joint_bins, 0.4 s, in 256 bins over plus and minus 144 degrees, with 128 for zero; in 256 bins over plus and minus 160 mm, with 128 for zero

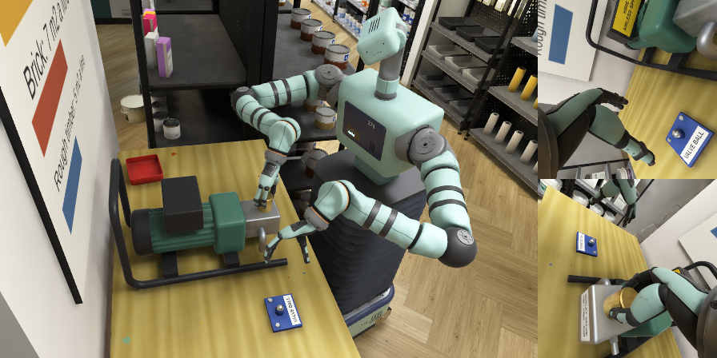R joints 83 35 -61 111 82 -99 91, 479 29 174, -1 0 -100, 88 47 -1, 34, tips 17 18 104, 20 64 105, 3 66 105. L joints 59 68 -42 117 72 -88 53, 555 250 183, 23 30 -92, -89 45 -8, 81, tips 13 10 103, 20 -89 104, 6 -90 105. Torso joints 222. Base. Camera 982 738 963, -45 -63 -63, -85 53 7

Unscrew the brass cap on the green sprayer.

123 128 136 118 147 140 70 62 127 128 128 128 129 128 129 129 128 128 128 128 128 128 128 128 255 128 128 128 128 128 128 128 128 128 128 128 128 128
